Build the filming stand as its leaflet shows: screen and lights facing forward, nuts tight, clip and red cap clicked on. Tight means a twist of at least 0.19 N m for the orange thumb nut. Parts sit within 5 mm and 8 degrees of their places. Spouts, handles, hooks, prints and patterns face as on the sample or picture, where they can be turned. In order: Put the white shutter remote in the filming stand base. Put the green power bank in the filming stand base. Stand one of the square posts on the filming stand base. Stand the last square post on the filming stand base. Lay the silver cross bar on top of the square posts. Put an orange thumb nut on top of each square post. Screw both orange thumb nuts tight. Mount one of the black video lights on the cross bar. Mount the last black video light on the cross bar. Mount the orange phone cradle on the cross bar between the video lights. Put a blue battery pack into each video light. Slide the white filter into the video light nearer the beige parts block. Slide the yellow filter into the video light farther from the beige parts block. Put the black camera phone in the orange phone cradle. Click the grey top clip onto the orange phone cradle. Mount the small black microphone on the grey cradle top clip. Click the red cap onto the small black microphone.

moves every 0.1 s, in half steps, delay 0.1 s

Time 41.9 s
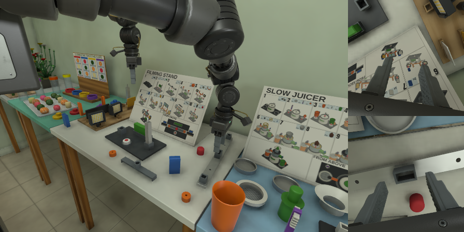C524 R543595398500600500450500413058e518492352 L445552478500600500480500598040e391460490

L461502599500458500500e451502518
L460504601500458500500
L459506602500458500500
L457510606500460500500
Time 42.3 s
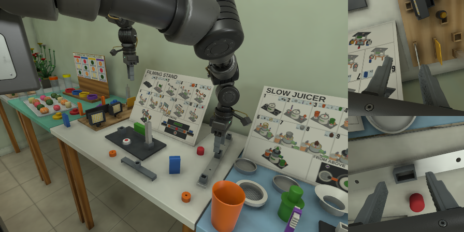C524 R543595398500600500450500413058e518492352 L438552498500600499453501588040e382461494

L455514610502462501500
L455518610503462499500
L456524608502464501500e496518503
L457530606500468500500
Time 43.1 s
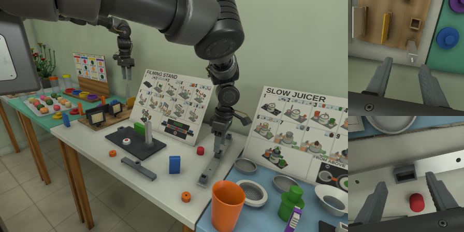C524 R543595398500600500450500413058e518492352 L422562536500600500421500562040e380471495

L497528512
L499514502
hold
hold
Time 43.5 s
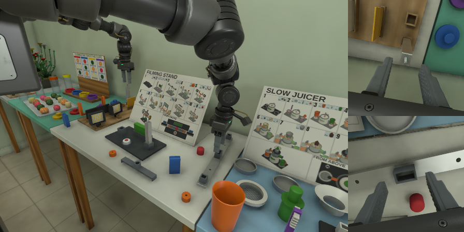C524 R543595398500600500450500413058e518492352 L422567538501600500421500561040e383476494

hold
L500516500500498500500
L500534500499496502500
L498554499
L500560500
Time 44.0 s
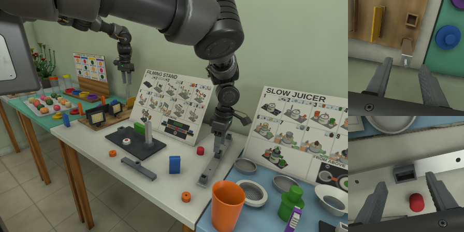C524 R543595398500600500450500413058e518492352 L421570538500600500420500560040e384479494

L500558500
L500548500
L500536500
L500526500
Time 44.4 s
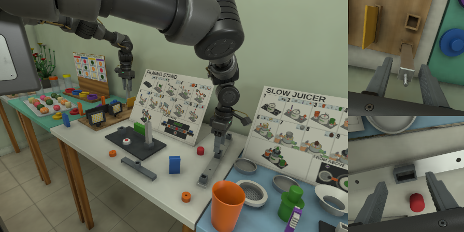C524 R543595398500600500450500413058e518492352 L421581538500600499420500560040e388487492

L500516500
hold
hold
L500498500500500500473
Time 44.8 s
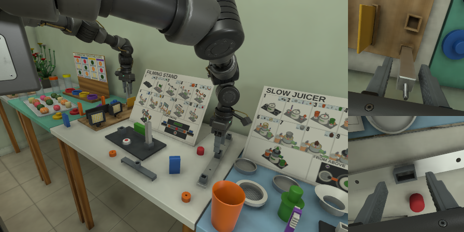C524 R543595398500600500450500413058e518492352 L421585538500600500420500560040e389490491

hold
hold
hold
hold
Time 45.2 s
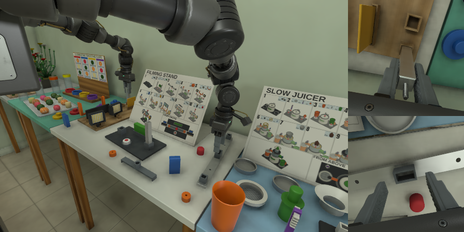C524 R543595398500600500450500413058e518492352 L421585538500600500420500560019e389490491

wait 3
L501480498
L499460497
L496438494500502500500
L491428482498508499500
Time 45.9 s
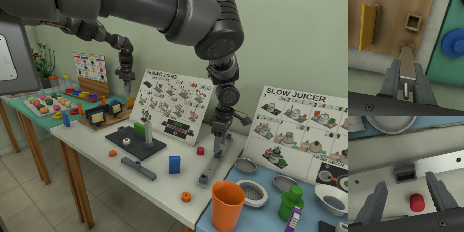C524 R543595398500600500450500413058e518492352 L422582538499600500420500560018e388488492

L487424454498520499500
L487426422500532500500e408424529
L493440396500544500500e421436517
L503454381500552500500e445452509
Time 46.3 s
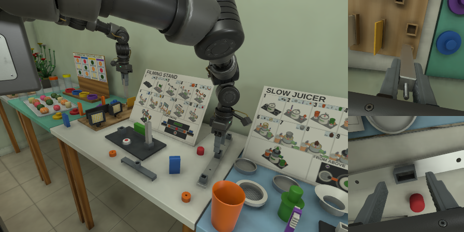C524 R543595398500600500450500413058e518492352 L420568531500600500427500569018e374475497

L512470375498558499500e470468503
L521478375497560501500
L525486376497564501500
L526490375499568502500
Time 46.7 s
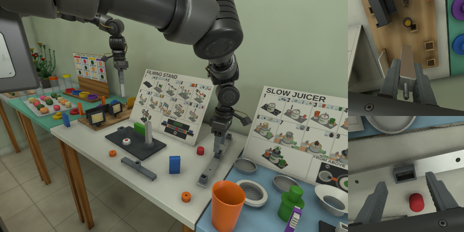C524 R543595398500600500450500413058e517492352 L421561508500600500457500590018e366467498

L527494373500570500500
L528496374500568500500e550488489
L531502377497566501500e563490484
L531504377497564501500e572494480
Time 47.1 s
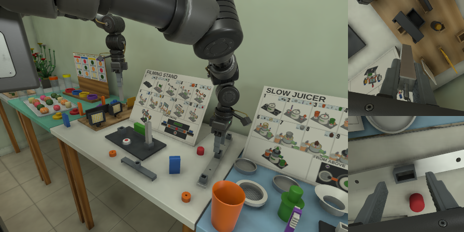C524 R543595398500600500450500413058e517492352 L426559484500600501501499600018e373465497

L531510377499562502500e584502474
L531514377500558500500e588508470
L528524378500552500500e594520463
L525532385498544499500e593524456
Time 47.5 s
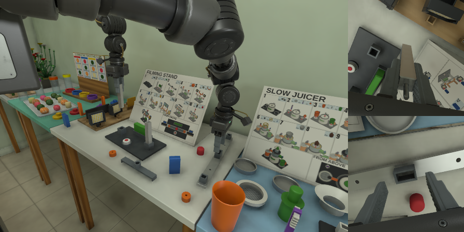C524 R543595398500600500450500413058e517492352 L432561460500600501541499591018e388465492

L520544405498534499500e580534459
L513550428498522499500
L505550458500512500500
L503538481
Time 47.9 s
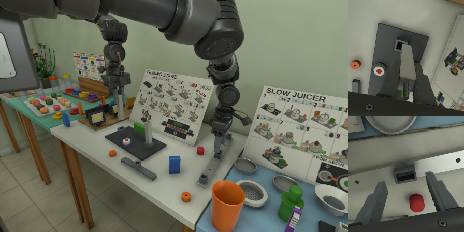C524 R543595398500600500450500413058e517492352 L436569441500600500562500578018e404471484

L502520496
L500508500
hold
hold
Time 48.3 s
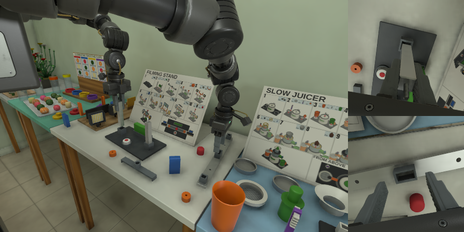C524 R543595398500600500450500413058e517492352 L436575439500600500564500577018e407476482

hold
L500504500
L500510500
L500514500
L500516500
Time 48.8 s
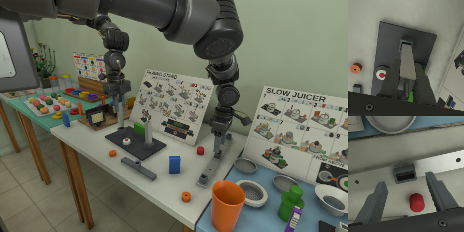C524 R543595398500600500450500413058e517492352 L436575439500600500564500577018e407477482

L498516499
L498516499
L500520500
L500526500
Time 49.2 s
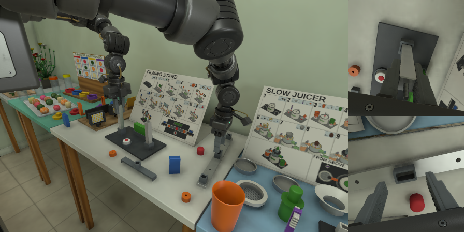C524 R543595398500600500450500413058e517492352 L436579439500600500564500577018e407479482

L500530500
L500526500
L500516500
hold
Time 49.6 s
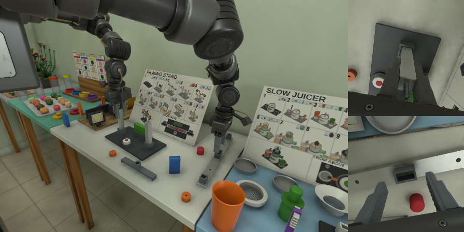C524 R543595398500600500450500413058e517492352 L436584439500600500564500577018e407484482

hold
hold
L500502500500500500514
hold
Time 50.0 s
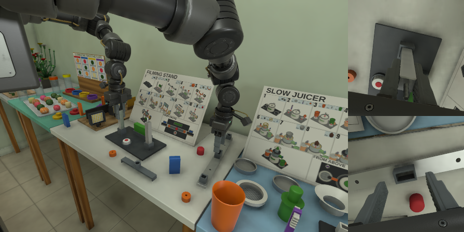C524 R543595398500600500450500413058e517492352 L436585439500600500564500577018e407484482

hold
hold
R500506500 L500488500
R503520499 L500466500
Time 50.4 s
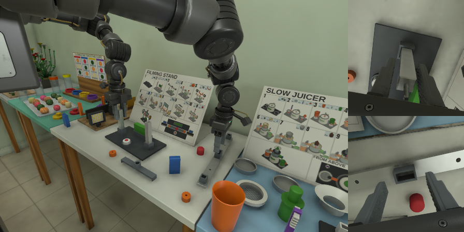C524 R543595398500600500450500413058e517492352 L436585439500600500564500577032e407484482

R503532499 L500446500
R502536501 L501432498e500442504
R499534502 L500434500
R500528500 L500446500
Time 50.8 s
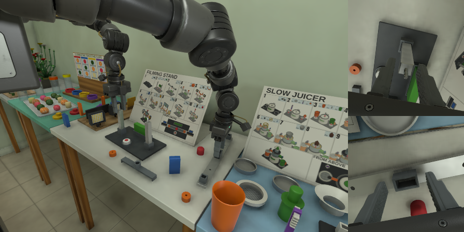C524 R544601398500600500450500413058e515496354 L437574439500600501564499577032e406477482

R501518498 L498468499
R500508500 L498484499
Re498510499
hold
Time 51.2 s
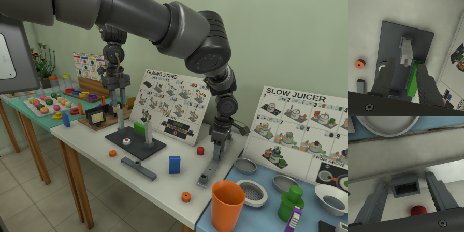C524 R544604398500600500450500413058e513500355 L436568439500600500564500577032e406471483

R500500500500500500467
hold
hold
hold
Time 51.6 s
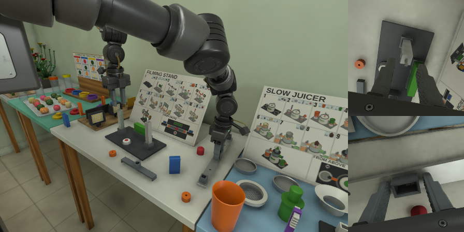C524 R544604398500600500450500413043e513501355 L436568439500600500564500577032e406471483

hold
hold
L500500500
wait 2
R499476497 L496482505
R495452493 L490464511500500500506
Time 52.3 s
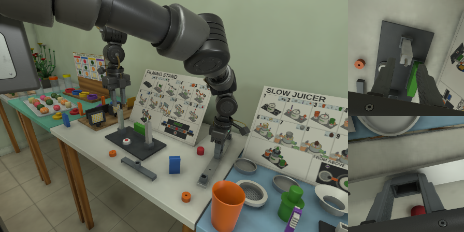C524 R544604398500600500450500413036e513501355 L436568439500600500564500577032e406471483

R479426474 L476444531
R455414451500498500500 L458440549500500500523
R435412437500490500500 L442442568
R421418435499480502500e543430412 L435452577500500500513e396458540
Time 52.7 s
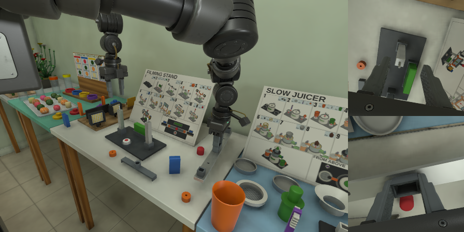C524 R539591392501600500451501413036e522490345 L432558446500600500564500577054e399464487

R410426438499470502500e531436428 L433462583
R406432447499464502500e520444445 L432472585
R401438456499460502500e513450464 L434482586
R401442470499458502500 L435492582
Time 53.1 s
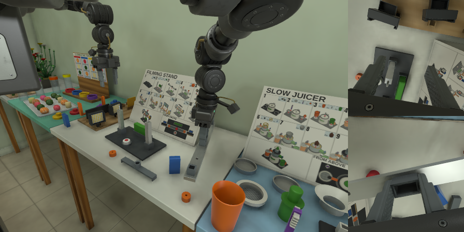C524 R522578381501600501469501405036e528478329 L419551462500600500564500577060e377458494

R401446483499456502500 L445508571
R402450495497456501500 L455522556
R405454507497456501500 L473528533
R411456519500456500500 L488526516
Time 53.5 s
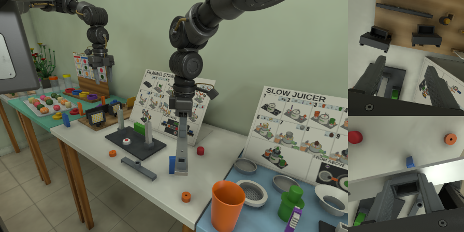C524 R503568378500600500498500400036e528471329 L409553475500600500564500577060e359460498

R412460530500456500500 L497518505
R414462538500456500500
R415468545499456502500e460472583
R418470553499456502500
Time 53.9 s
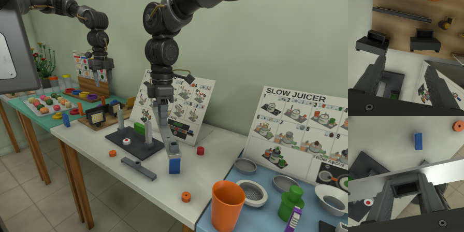C524 R487560384501600500527500404036e524466342 L408556476500600500564500577060e358462498

R422472564500456500500
R425474572500458500500
R426480584502458501500
R426484593502458501500
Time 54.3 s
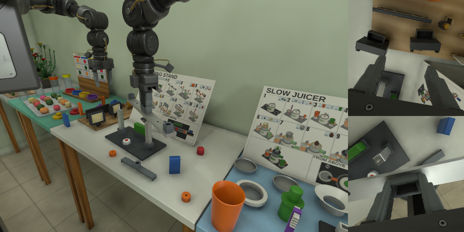C524 R472556397500600500554500416036e514461358 L408556476500600500564500577060e358462498

R429492599502462501500e421494584
R436502600500466500500e419498579
R449516591500476500500e425510568
R461528575502484501500
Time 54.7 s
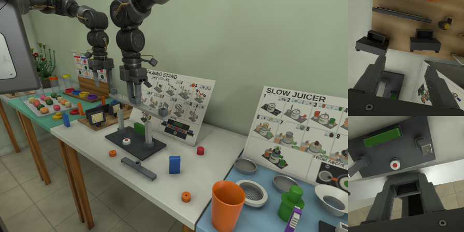C524 R458555416500600499574500432036e499460375 L408556476500600500564500577060e358462498

R480534546503492499500
R492532521
R500520504
hold
